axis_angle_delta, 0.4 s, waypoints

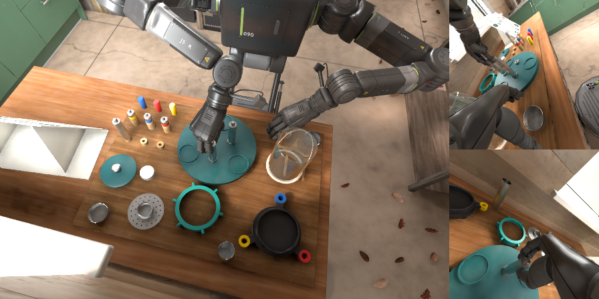R 510 -73 128, 0 0 -100, 94 -34 0, 15, tips 15 32 124, 25 62 125, 6 62 125, -10 42 56, -22 42 51. L 356 147 63, 0 0 -100, -39 92 0, 96, tips 15 12 123, 21 -106 124, 4 -106 125, -13 -107 122, -28 -104 102. Base. Camera 828 25 755, -44 -8 -89, -21 98 1

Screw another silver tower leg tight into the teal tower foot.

right position: 0.0 0.0 0.0; rotation: -0.01 0.01 -1.00 35.4; gripper: 0.1; thumb: 0.5 2.9 -1.3; index: -0.3 -1.5 -0.6; middle: -0.1 -1.3 -0.6; ring: 0.0 0.0 0.0; little: 0.0 0.0 0.0
left position: 0.0 0.0 0.0; rotation: 0.93 0.36 0.01 0.1
base: 0.0 0.0 0.0
